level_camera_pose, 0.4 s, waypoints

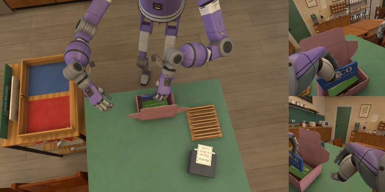R -188 991 329, 54 84 -6, 30 -26 -92, 30, tips 15 24 125, 21 69 125, 4 69 125, -12 70 122. L 31 1018 371, -34 94 -8, -3 7 100, 3, tips 16 -39 123, 20 -58 124, 5 -57 124, -13 -55 121. Base. Camera 2005, -2 94 34, 100 2 0
R453748332554584494530474408030t500500500i500500500m500500500r500500500 L508754343466594492497507600003t500500500i500500500m500500500r500500500 B500500500

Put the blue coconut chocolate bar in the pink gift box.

Rm500499500 L508765342465594506497492600000t501489496i500508497m500502499r500501500
